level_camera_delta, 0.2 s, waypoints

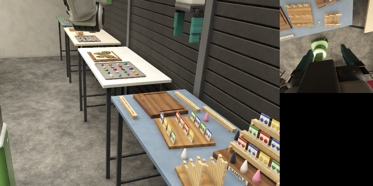R 150 146 835, 0 100 0, 33 0 -95, 94. Base. Camera 671, 2 38 92, 100 -5 0

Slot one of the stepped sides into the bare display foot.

R500500500 B530501506
